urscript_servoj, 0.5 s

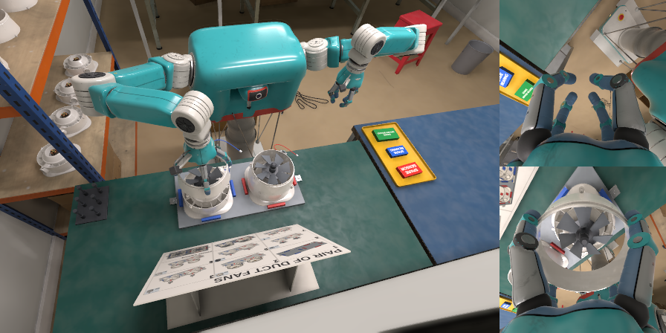R joints 110 68 -74 97 -67 101 57, 469 -250 177, 0 0 -100, -100 3 0, 126, tips 0 -76 121, 75 0 121, 0 74 122, -74 0 122. L joints 104 86 -53 131 -52 102 -18, 303 266 180, 1 -1 -100, -6 -100 1, 31, tips 0 22 123, 22 0 123, 0 -22 123, -22 0 123. Torso joints 266. Base. Camera 846 -262 764, -50 20 -84, 28 96 6
servoj([1.9251, 1.1946, -1.2896, 1.6920, -1.1639, 1.7636, 0.9915]) # right
rq_move(0) # right
set_thumb([0.000, -0.076, 0.121]) # right
set_index([0.075, 0.000, 0.121]) # right
set_middle([0.000, 0.074, 0.122]) # right
set_ring([-0.074, 0.000, 0.122]) # right
servoj([1.8096, 1.5041, -0.9309, 2.2944, -0.9119, 1.7744, -0.3104]) # left
rq_move(193) # left
set_thumb([0.000, 0.022, 0.123]) # left
set_index([0.022, 0.000, 0.123]) # left
set_middle([0.000, -0.022, 0.123]) # left
set_ring([-0.022, 0.000, 0.123]) # left
set_torso([0.266])
set_base([0.000, 0.000, 0.0000])

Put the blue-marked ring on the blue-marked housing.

servoj([1.8197, 1.2150, -1.3146, 1.8025, -1.2343, 1.6479, 1.0341]) # right
rq_move(10) # right
set_thumb([0.001, -0.051, 0.127]) # right
set_index([0.035, -0.005, 0.127]) # right
set_middle([0.002, 0.041, 0.128]) # right
set_ring([-0.038, -0.005, 0.128]) # right
set_base([0.000, 0.000, -0.0003])
